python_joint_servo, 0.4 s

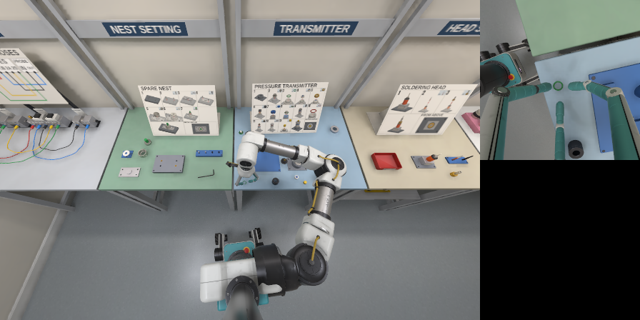R joints 87 38 -74 113 -94 102 -57, 441 -74 897, 1 0 -100, 65 -76 1, 35, tips 0 -24 199, 21 12 200, -21 12 200. Torso joints 273. Base. Camera 131 -13 1777, 44 -5 -90, -11 -99 0
arm.servo_j([1.517, 0.667, -1.299, 1.979, -1.633, 1.777, -0.989])
arm.gripper.move(0.035)
arm.move_thumb(0.000, -0.024, 0.199)
arm.move_index(0.021, 0.012, 0.200)
arm.move_middle(-0.021, 0.012, 0.200)
torso.move(0.273)
base.move(0.000, 0.000, 0.000)

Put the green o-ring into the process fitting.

arm.servo_j([1.512, 0.653, -1.303, 1.971, -1.632, 1.774, -0.982])
arm.move_index(0.020, 0.011, 0.200)
arm.move_middle(-0.020, 0.012, 0.200)
